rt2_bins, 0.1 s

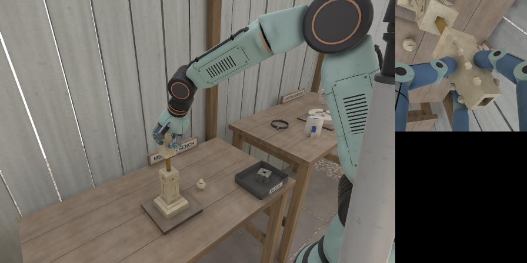R 514 171 321, 43 0 -90, 90 0 43, 25, tips 0 -13 144, 21 11 146, -21 11 146. Base. Camera -88 518 720, 70 -55 -46, -62 -79 0

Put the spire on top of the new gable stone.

0 128 128 118 128 128 128 237 128 128 128 127 128 128 128 128 128 128 128 128
